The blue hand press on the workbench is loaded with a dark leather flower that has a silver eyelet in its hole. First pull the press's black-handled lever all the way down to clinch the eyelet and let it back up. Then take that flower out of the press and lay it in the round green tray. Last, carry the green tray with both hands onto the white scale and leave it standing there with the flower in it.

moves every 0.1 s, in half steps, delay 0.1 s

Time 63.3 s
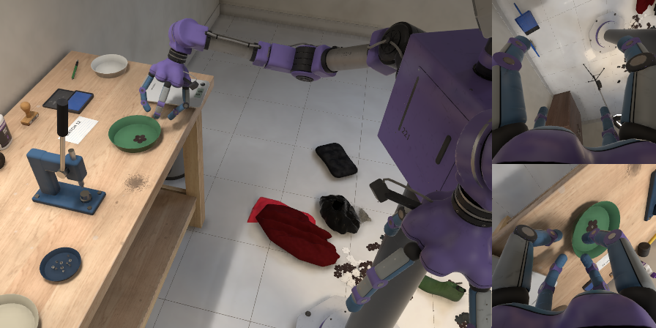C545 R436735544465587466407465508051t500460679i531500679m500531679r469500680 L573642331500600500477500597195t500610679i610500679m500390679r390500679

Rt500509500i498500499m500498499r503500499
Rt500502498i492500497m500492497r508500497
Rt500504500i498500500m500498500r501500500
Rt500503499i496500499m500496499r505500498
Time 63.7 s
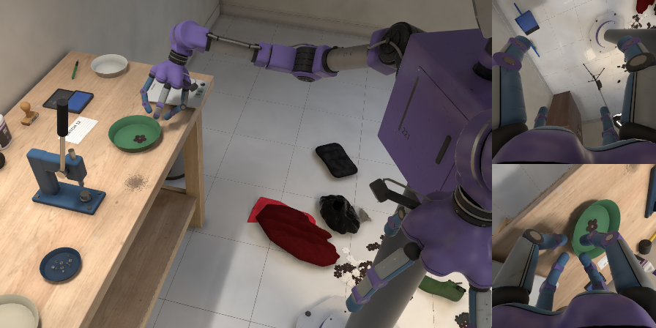C545 R436735544464587466407465509038t500468678i526500677m500526678r474500678 L573642331500600500477500597195t500610679i610500679m500390679r390500679

Rt500508497i492500496m500492496r509500495
Rt500502501i501500501m500502501r498500501
R500504500t500502500i497500499m500497499r502500500
R497510497t500504498i493500497m500493497r506500497
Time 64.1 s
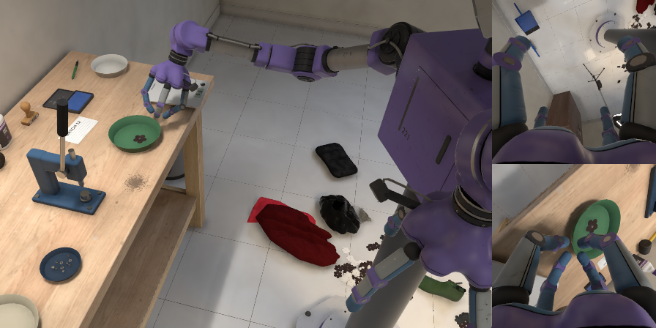C545 R436735544464587466407465509030t500474678i524500677m500523677r477500677 L573642331500600500477500597195t500610679i610500679m500390679r390500679

R497516495t500499501i504500502m500504502r496500502
R494522493
R494524491
R494524491i503500501m500503501
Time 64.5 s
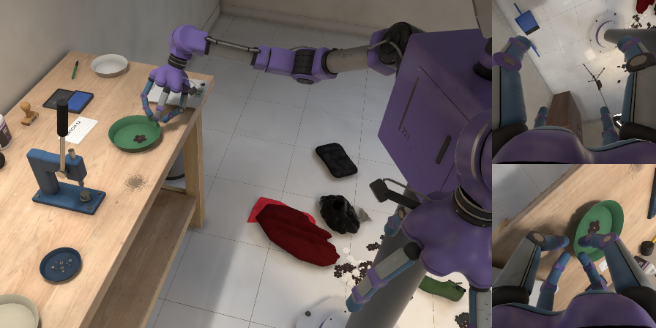C545 R435740542464587465407465509035t500472679i527500679m500527679r473500679 L573642331500600500477500597195t500610679i610500679m500390679r390500679

R494522493m500501500r499500500
R497518495
R497512497
hold
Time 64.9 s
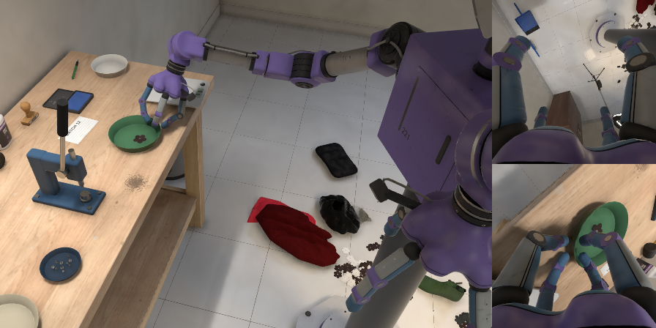C545 R434744541464587465407465509036t500472679i527500679m500528679r473500679 L573642331500600500477500597195t500610679i610500679m500390679r390500679

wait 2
Rt500505500i495500500m500495500r505500500
hold
Rt500505500i495500500m500495500r505500500
Rt500505500i495500500m500494500r505500500
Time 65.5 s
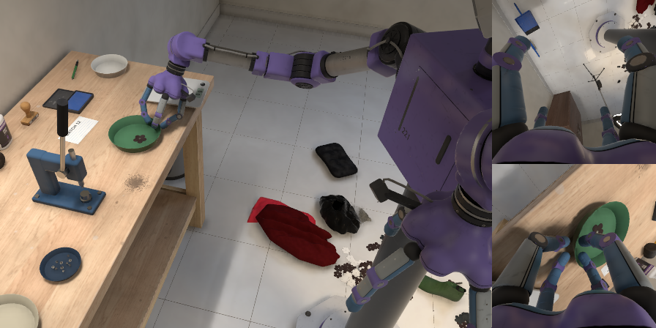C545 R434744541464587466407465509027t500477679i524500679m500524679r476500679 L573642331500600500477500597195t500610679i610500679m500390679r390500679

Rt500505500i495500500m500495500r505500500
Rt500505500i495500500m500494500r505500500
Rt500505500i494500500m500494500r506500500
Rt500505500i494500500m500494500r506500500
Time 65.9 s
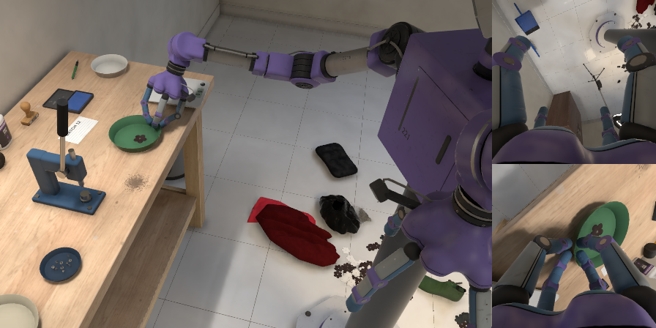C545 R434744541464587466407465509016t500483679i518500679m500518679r481500679 L573642331500600500477500597195t500610679i610500679m500390679r390500679

Rt500505500i494500500m500494500r506500500
Rt500501499i494500499m500498499r506500499
Rt500500499i498500499r506500499
Rt500503499i497500499m499495498r503500499
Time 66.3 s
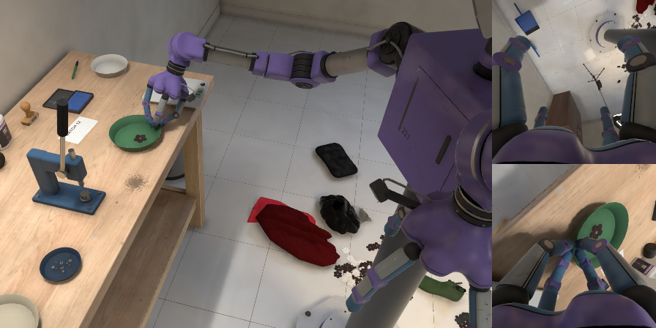C545 R434744541464587466407465509010t500485679i514500680m501515680r487500680 L573642331500600500477500597195t500610679i610500679m500390679r390500679

Rt500508497i491499495m499489495r508501495
Rt500512494i484499491m499482491r514501491
Rt500514492i480499488m499479488r518501488
Rm499481489
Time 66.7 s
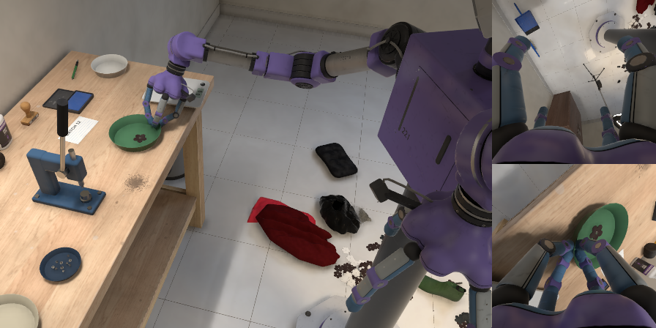C545 R434744541464587466407465509005t500488679i512501679m501513679r489500679 L573642331500600500477500597195t500610679i610500679m500390679r390500679

Rt500512493
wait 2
R505502488502500499500
R510502477503500497500
R519502464
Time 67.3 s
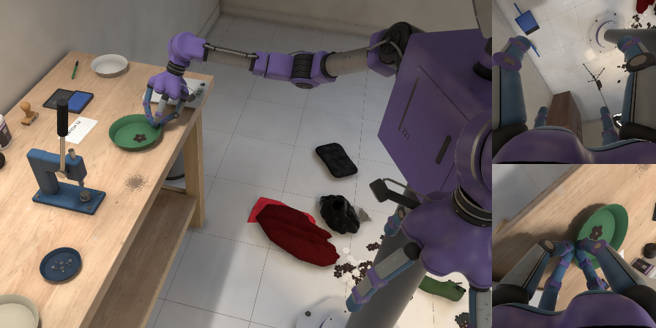C545 R435744540465587466407465509004t500488679i512501679m501512679r489500678 L573642331500600500477500597195t500610679i610500679m500390679r390500679

R526502458
R531502446
R533502436
R532502423
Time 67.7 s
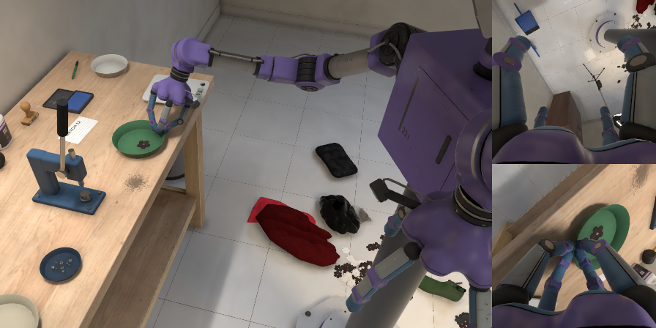C545 R440744530465588467406466509004t500488678i512501679m501512679r489500678 L573642331500600500477500597195t500610679i610500679m500390679r390500679

R529502416
R524502411
R519502408i482497488
R511502408
